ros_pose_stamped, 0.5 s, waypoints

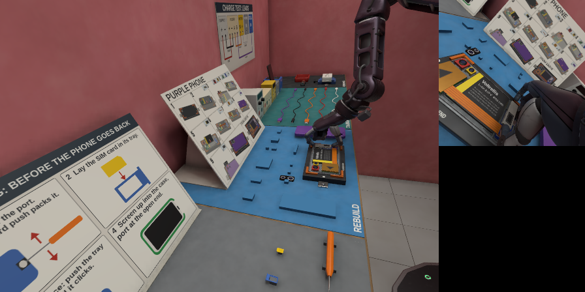R 209 -493 827, 0 0 -100, 50 -87 0, 32, tips 13 9 92, 13 69 92, 5 36 59, -9 35 51, -18 33 47. Base. Camera 828 -134 1201, -49 -75 -45, -79 60 -12
pose: {position: {x: 0.2092, y: -0.4934, z: 0.8274}, orientation: {x: -0.966, y: -0.259, z: 0.001, w: 0.001}}
gripper: {position: 0.0316}
thumb: {thumb_x: 0.0131, thumb_y: 0.0087, thumb_z: 0.0916}
index: {index_x: 0.0131, index_y: 0.0693, index_z: 0.0916}
middle: {middle_x: 0.0053, middle_y: 0.0365, middle_z: 0.0587}
ring: {ring_x: -0.0087, ring_y: 0.0351, ring_z: 0.0515}
little: {little_x: -0.0180, little_y: 0.0334, little_z: 0.0472}
base: {forward: 0.0000, left: 0.0000, turn_left: 0.000}

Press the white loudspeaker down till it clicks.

pose: {position: {x: 0.2094, y: -0.4923, z: 0.8476}, orientation: {x: -0.966, y: -0.259, z: 0.001, w: 0.001}}
gripper: {position: 0.0320}
thumb: {thumb_x: 0.0134, thumb_y: 0.0086, thumb_z: 0.0920}
index: {index_x: 0.0132, index_y: 0.0695, index_z: 0.0916}
middle: {middle_x: 0.0052, middle_y: 0.0365, middle_z: 0.0620}
ring: {ring_x: -0.0087, ring_y: 0.0343, ring_z: 0.0542}
little: {little_x: -0.0174, little_y: 0.0332, little_z: 0.0474}
base: {forward: 0.0003, left: 0.0000, turn_left: 0.000}
